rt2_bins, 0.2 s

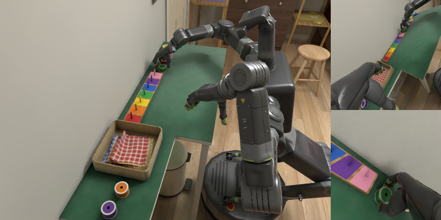R 590 -276 843, 0 0 -100, 100 -6 0, 41, tips 15 17 124, 23 73 125, 6 73 125, -10 40 61, -21 40 55. L 286 335 1083, 0 0 -100, -86 52 0, 96, tips 15 12 123, 21 -106 124, 4 -106 125, -13 -107 122, -28 -104 102. Base. Camera 290 914 1598, 17 -73 -67, -97 -23 -1

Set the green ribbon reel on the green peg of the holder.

0 128 128 128 128 128 128 185 128 128 128 128 128 128 128 128 128 128 128 126 128 128 127 128 128 128 128 128 128 0 128 128 128 128 128 128 128 128 128 128 128 128 128 128 128 128 128 128
